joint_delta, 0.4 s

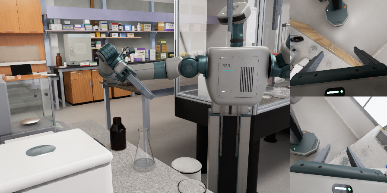R joints -5 82 28 114 -51 81 -69, 446 -397 1147, 19 72 -67, 96 0 27, 70. L joints 142 5 -106 67 142 -101 60, 522 -34 1399, 0 0 -100, 0 100 0, 128. Torso joints 717. Camera 1419 -226 1351, -96 -19 -21, -19 98 -3

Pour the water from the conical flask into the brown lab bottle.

R441409505439428379638500 L500499500497500497499500 T499
